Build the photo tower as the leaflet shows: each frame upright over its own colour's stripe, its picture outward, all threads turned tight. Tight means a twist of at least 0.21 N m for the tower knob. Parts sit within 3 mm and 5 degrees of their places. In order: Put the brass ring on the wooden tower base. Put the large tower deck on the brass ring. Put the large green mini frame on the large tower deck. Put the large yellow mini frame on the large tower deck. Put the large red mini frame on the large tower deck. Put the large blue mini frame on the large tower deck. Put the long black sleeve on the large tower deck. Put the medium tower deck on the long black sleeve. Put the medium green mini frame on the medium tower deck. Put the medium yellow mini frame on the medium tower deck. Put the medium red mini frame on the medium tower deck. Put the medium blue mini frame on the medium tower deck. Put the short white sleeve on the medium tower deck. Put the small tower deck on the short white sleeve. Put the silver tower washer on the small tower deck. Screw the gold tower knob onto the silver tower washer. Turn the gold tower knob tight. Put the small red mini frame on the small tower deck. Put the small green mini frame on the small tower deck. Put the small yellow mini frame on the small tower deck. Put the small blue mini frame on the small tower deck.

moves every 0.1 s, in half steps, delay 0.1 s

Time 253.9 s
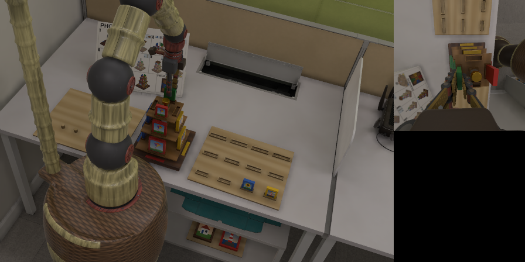C547 R504796572499600501472501404011e480654499

R500512497
hold
hold
hold
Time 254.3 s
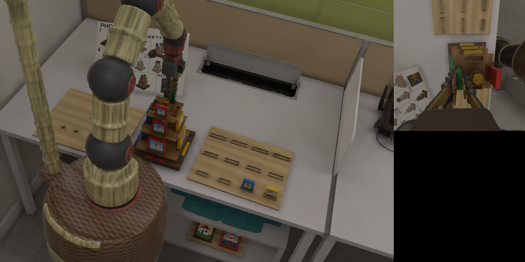C547 R504798572500600501472501404011e481654500

R501498498500500500511
R501498498
hold
hold
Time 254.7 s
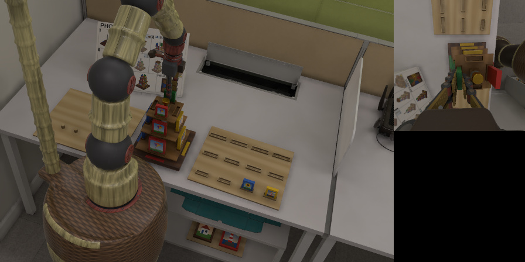C547 R504798572500600501471501404012e481655501

hold
hold
hold
hold
R501472496
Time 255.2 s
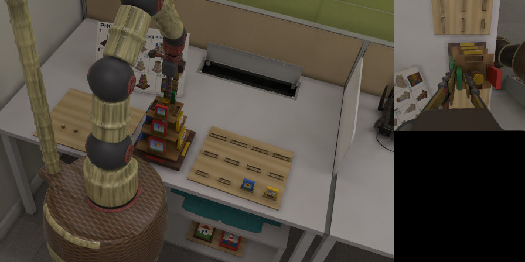C547 R504799572500600501472501404022e481655501

R502446494500500500508
R515416489
R529410475
R567436455
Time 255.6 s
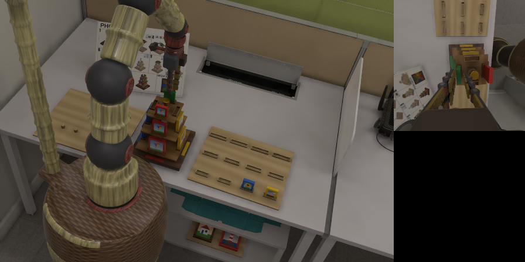C547 R507785570500600502472501404022e479649492

R598482433
R615524422499502502500
R614544424
R609556424498502499500
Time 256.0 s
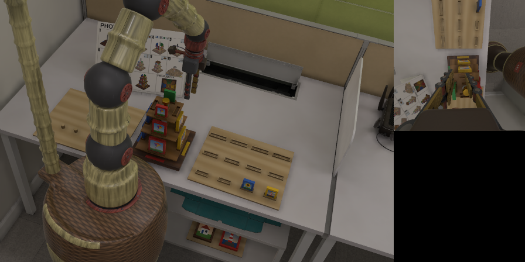C547 R528786556499600502471501404030e487648487

R606558424
R606556424
R607558423498502499500
R610558423
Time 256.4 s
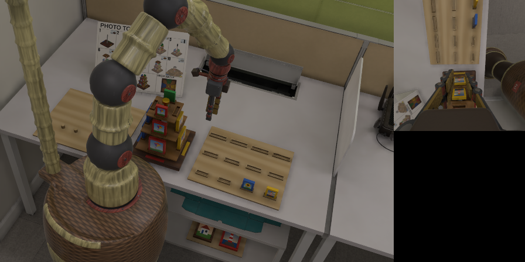C547 R549798542498600501470501405030e500654487

R610558425
R610558425
R607558426498502496500
R607560426
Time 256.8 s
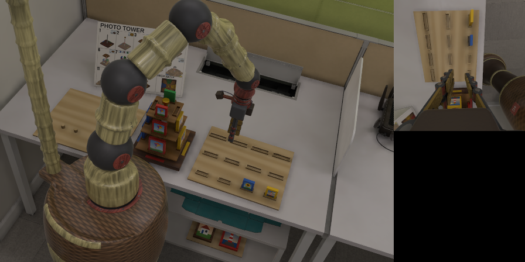C547 R571810527498600501469500405030e516662486

R607558426
R607558426
R607558426500502497500
R599556429
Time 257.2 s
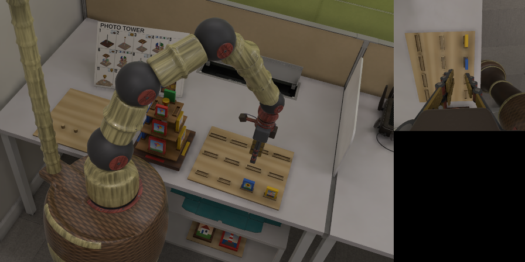C547 R593822512499600501468500405030e532673482

R590552437
R570552452
R548554465
R525550479
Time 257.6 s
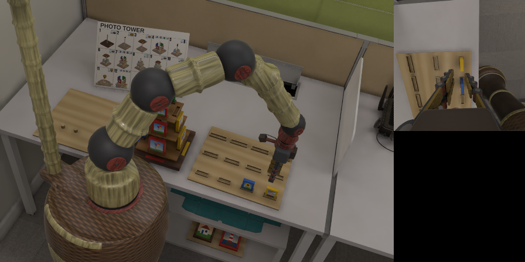C547 R608833502499600501468500405030e544684478

R511540491
R501522498
hold
hold
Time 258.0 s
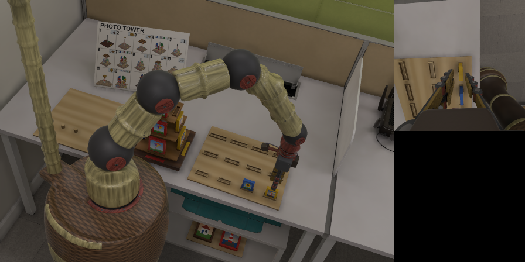C547 R610839501500600500468500405030e547688478

hold
R498498499
R498498499
hold
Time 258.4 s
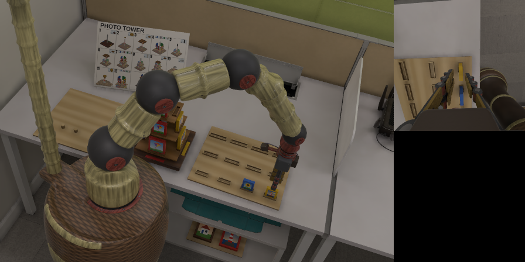C547 R610839501500600500468500405030e547688478

R494496500
hold
hold
hold
hold
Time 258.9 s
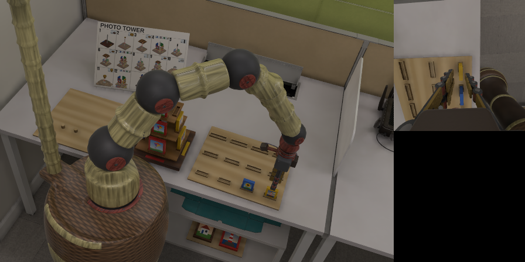C547 R610839501500600500468500405030e547688478

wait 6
R495516496
R496536492500502500500
R496550492
R500544497
